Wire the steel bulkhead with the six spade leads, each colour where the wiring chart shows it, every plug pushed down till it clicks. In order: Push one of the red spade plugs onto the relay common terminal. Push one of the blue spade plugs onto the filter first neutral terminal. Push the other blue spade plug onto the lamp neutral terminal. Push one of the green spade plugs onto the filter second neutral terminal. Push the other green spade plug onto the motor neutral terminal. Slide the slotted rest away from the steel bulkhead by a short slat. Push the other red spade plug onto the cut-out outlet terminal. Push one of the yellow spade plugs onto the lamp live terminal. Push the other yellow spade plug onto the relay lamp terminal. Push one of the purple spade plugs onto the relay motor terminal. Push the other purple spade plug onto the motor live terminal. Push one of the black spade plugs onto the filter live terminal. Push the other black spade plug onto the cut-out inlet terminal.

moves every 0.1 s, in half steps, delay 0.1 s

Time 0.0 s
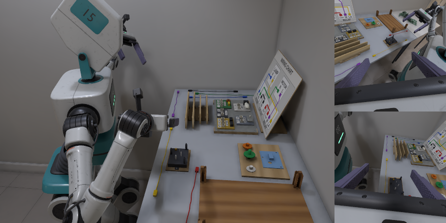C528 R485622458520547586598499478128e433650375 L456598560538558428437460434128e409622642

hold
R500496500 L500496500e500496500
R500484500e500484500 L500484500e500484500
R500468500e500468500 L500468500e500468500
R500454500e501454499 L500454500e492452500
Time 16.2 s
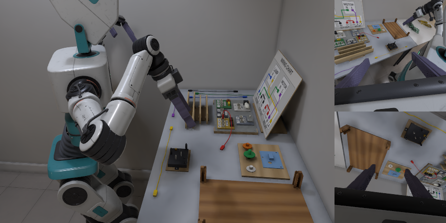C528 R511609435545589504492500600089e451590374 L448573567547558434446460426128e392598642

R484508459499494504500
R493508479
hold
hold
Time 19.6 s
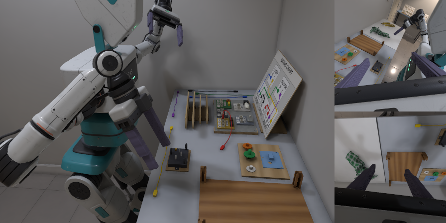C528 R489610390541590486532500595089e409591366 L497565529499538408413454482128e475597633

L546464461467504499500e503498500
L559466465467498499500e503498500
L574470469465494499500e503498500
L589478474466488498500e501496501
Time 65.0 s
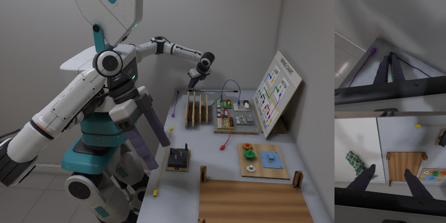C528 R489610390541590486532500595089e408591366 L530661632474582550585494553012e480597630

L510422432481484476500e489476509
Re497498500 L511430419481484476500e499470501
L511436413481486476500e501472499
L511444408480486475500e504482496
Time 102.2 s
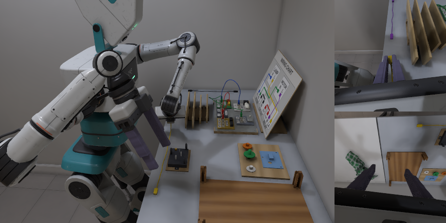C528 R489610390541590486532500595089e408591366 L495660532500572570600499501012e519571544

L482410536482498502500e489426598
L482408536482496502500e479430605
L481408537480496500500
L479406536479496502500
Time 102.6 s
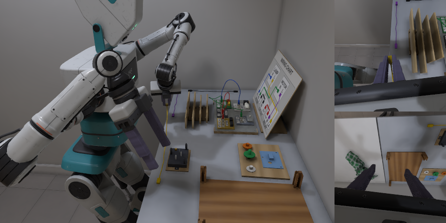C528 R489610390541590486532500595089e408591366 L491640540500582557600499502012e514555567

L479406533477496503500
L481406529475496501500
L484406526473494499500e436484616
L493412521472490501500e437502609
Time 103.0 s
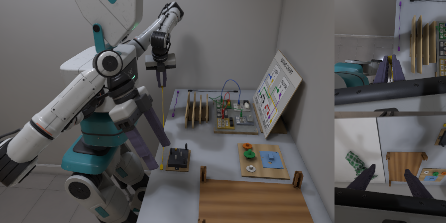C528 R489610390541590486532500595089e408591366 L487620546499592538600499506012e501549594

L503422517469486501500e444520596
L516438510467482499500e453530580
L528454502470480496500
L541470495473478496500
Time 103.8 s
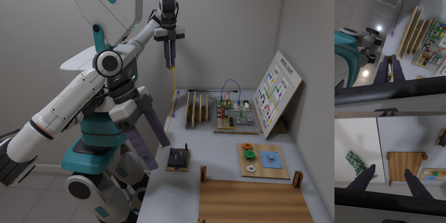C528 R489610390541590486532500595089e408591366 L502604547502600495593500538012e487563619

L570514487480470489500
L571518490480470489500e486524520
L572520494481470488500
L574522499483470486500
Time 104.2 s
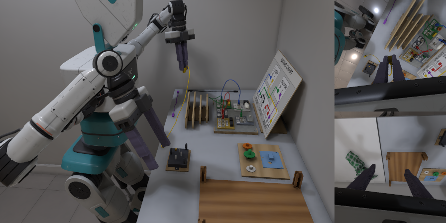C528 R489610390541590486532500595089e408591366 L518607545512598482582500558012e485568623

L572526503483468486500
L569528509484468485500
L568530516486468483500
L568532524487468485500
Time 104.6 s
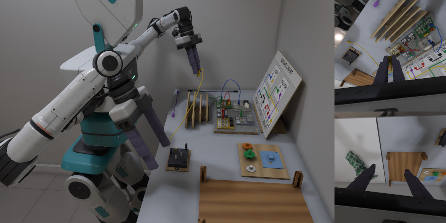C528 R489610390541590486532500595089e408591366 L534614547528593475565500576012e482576627

L569536533490468485500
L567542540490468485500
L569546544491466483500
L570554545493468485500
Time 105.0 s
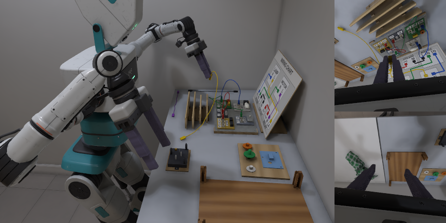C528 R489610390541590486532500595089e408591366 L549623556544587477545501589012e478583631

L572562544494470486500
L573570537494474486500
L571576527497478486500
L571578518498482487500e522498488
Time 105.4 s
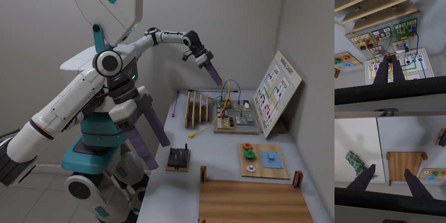C528 R489610390541590486532500595089e408591366 L565638564557581484526501597012e477588631

L568578510498484490500e535498484
L565574504498488490500e542500477
L558574497498490493500e545502474
Re500500503 L548558493
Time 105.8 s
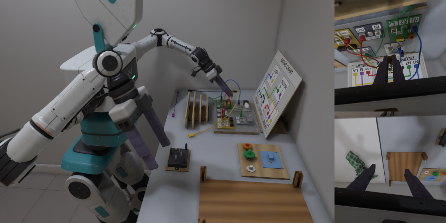C528 R489610390541590486532500595089e409592366 L579655566563577489516500599012e486587627

L537546494500498497500
L528532494
L521526495500500500500
L511512497
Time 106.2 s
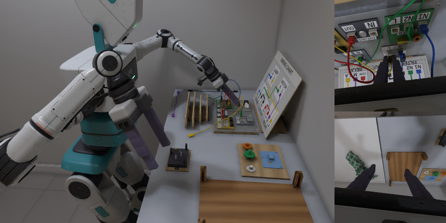C528 R489610390541590486532500595089e408591366 L586663565564576490515500599012e493588623

hold
hold
L500500500
hold
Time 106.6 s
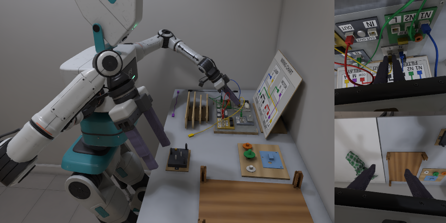C528 R489610390541590486532500595089e408591366 L586663565564576490515500599012e493588622

hold
hold
hold
hold
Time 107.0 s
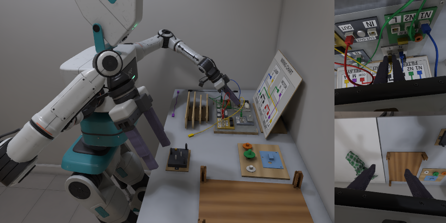C528 R489610390541590486532500595089e408591366 L586663565564576490515500599012e493588622

hold
hold
hold
L500506500
L500512500
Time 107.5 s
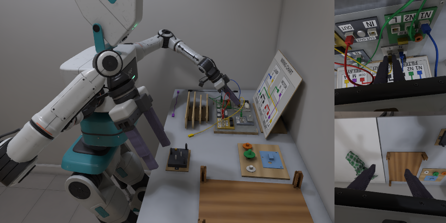C528 R489610390541590486532500595089e408591366 L586663565564576490515500599012e493588622

L500514500
L500512500
L499512499
L499516499
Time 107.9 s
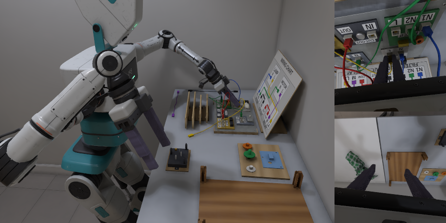C528 R489610390541590486532500595089e408591366 L586666565564576490515500599012e494589622

L499520499
L500524500
L500528500
L500532500
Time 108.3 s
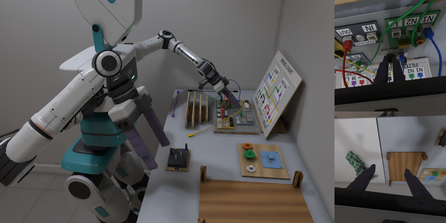C528 R488610390541590486532500595089e408591366 L586667565565575490515500599012e494590622

hold
hold
hold
L499516499
L499506499500500506510
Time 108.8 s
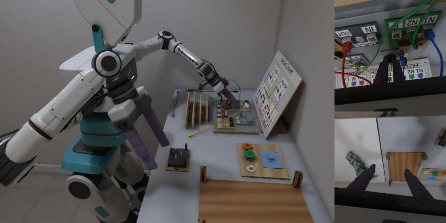C528 R488610390541590486532500595089e408591366 L586667565566575490515500599012e494590622

L499504499500500506507
hold
hold
L499498501
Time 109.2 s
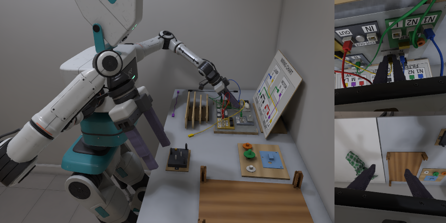C528 R489610390541590486532500595089e408591366 L586668565564576490515500599019e494589622

L486480503
L470462505
L453444508
L442432511
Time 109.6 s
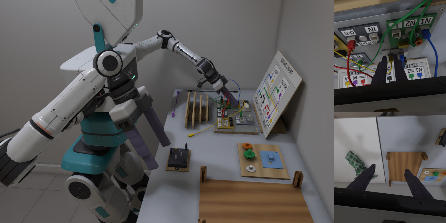C528 R489610390541590486532500595089e408591366 L582662565564577490515500599019e488589626

L432426510
L429428507500498506500
L432444499502492518500
L433460489505486530500
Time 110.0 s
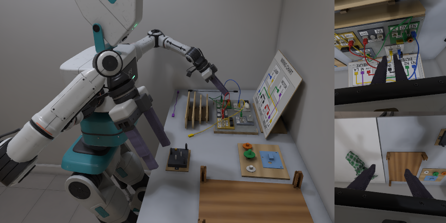C528 R489610390541590486532500595089e408591366 L567646567562578491513501599019e478588631

L435470479505484535500
L434474473504484537500
L437480467504484537500e547452462
L440486459501484537504
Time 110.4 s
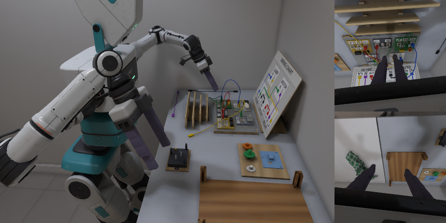C528 R489610390541590486532500595089e408591366 L552639562541591499502501600019e487580625

L444492452499484535500
L447498446499484535506
L451502442498484537500
L455506437496484535500
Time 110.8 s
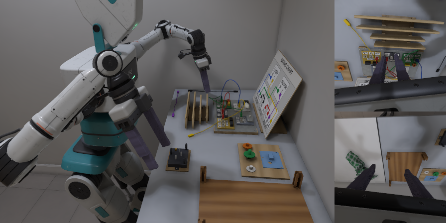C528 R489610390541590486532500595089e408591366 L540638551515599501489500599025e498573615

L458512434495484534500
L461516434492484534504e539494451
L465518436492484534500
L466522437492484534503
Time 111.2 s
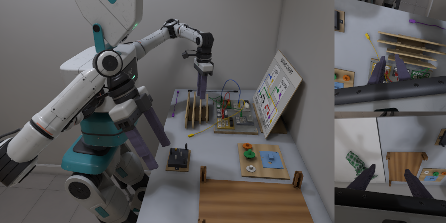C528 R489610390541590486532500595089e408591366 L532641536489599497477500597029e507572604

L470526438491484533500
L473530441488484533500
L476536447486484531500
L481542451486484531500
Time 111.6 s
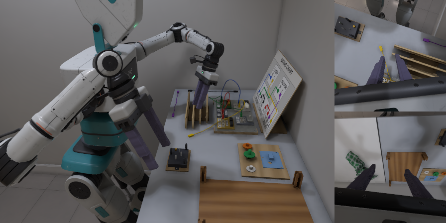C528 R489610390541590486532500595089e408591366 L525647523465593487465500594032e514579596

L484550459486484531500
L488556466485484530500e512552487
L493554479488486524500e507544493
L497546489490490519500
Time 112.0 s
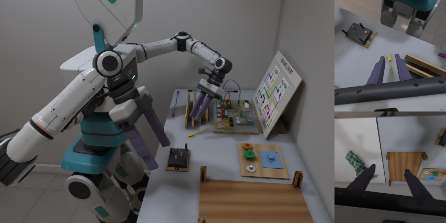C528 R489610390541590486532500595089e408591366 L522658514447580473454500589032e517590593

L499528496495494509500
L499510499
hold
L500500500500500500500
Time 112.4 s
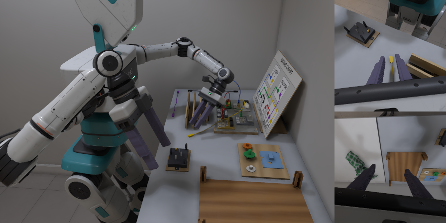C528 R489610390541590486532500595089e408591366 L522663513443576468451500587032e517593593

L501500501
hold
L500502500500500500492
L493514496
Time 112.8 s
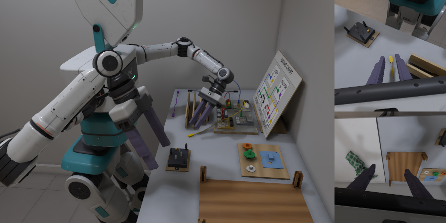C528 R489610390541590486532500595089e408591366 L522663513443575468451500587032e517593593

L487526493
L486532495
L489532495
L491528497
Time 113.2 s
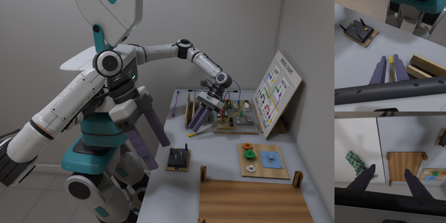C528 R489610390541590486532500595089e408591366 L519670512443575468451500587024e517596592

L496522499
L499518499
L499514499
hold
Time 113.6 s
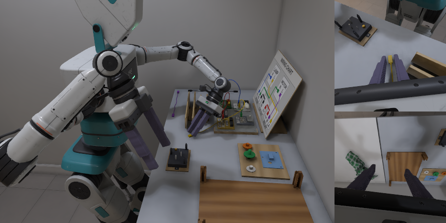C528 R489610390541590486532500595089e408591366 L519674511443575468451500587024e517598592

L500502500
L500500500500500500476
hold
L500500500
hold
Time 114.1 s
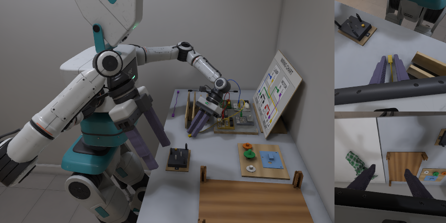C528 R489610390541590486532500595089e408591366 L518674511443575468451500587012e517598592

hold
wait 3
L500478500501502496500
L501458501504504493500e501464501
L507454501508508483500
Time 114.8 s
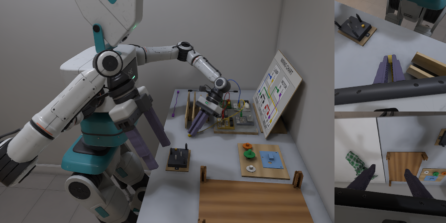C528 R489610390541590486532500595089e408591366 L519671511444577469452500588012e517595592

L511460503514512474500
L520468505515514470500
L524476507514516469500
L527484507512516470500
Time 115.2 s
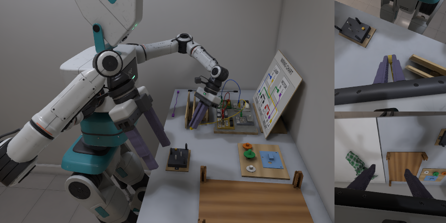C528 R489610390541590486532500595089e408591366 L522663512458589482460500592012e518584590

L531490508511514469500
L533494509511514466500
L533496509511514466500
L531496511509514467500
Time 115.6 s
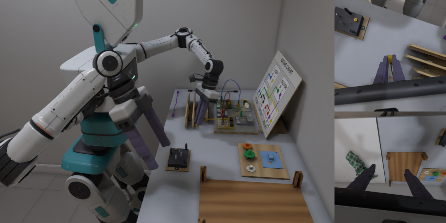C528 R489610390541590486532500595089e408591366 L529661514480598494471500596012e518577587

L531496511508516466500e494468494
L530498509508514466500e493466496
L530498509506514467500
L530498512505514466500
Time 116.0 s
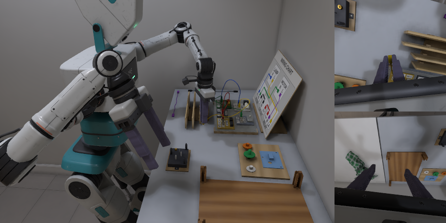C528 R489610390541590486532500595089e408591366 L535660517505600501481500598012e516571586

L530498512504514465500
L527498512502514466500
L526496511502514466500
L524496512502514466500
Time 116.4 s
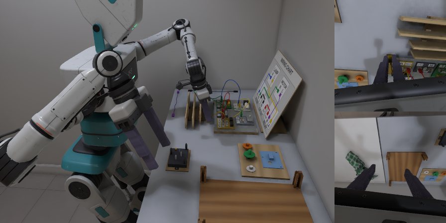C528 R489610390541590486532500595089e408591366 L542660520531595502492500600012e515569588

L523496511502514466500
L524498509499514466500
L523498508499514466500
L523502508498516465500
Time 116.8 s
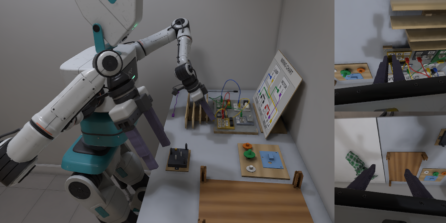C528 R489610390541590486532500595089e408591366 L547659522555584498503500600012e514570591

L526504505497516466500e502546524
L531508499495512470500e503562528
L532514495495510476500e503560520
L530516495e503538506
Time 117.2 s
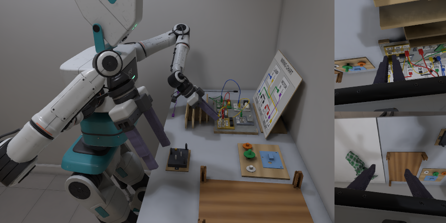C528 R489610390541590486532500595089e408591366 L553661523572569490514500599012e515581596

L525514497500502494500
L514508497
L504504499500500500500
hold
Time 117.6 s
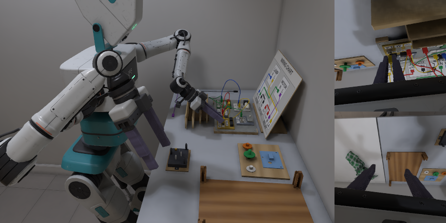C528 R489610390541590486532500595089e408591366 L557663522575565488516500599012e515584596

hold
L499506501
L497512503
L500512503
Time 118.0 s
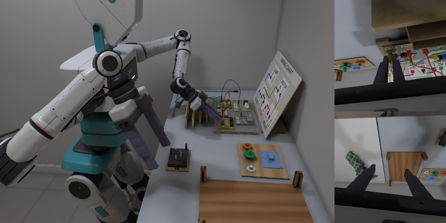C528 R489610390541590486532500595089e408591366 L557664522575565488515500599012e515585595

L501510501
L500512500
L499516501e500518506
L499518501e499524510
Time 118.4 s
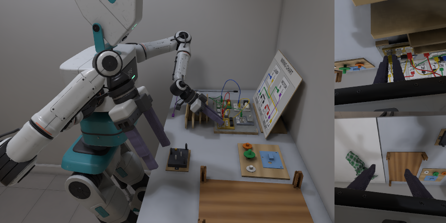C528 R489610390541590486532500595089e408591366 L557666522576564488515500599012e515587596

L499522501e499526507
L499526501e501518499
L499530501
hold
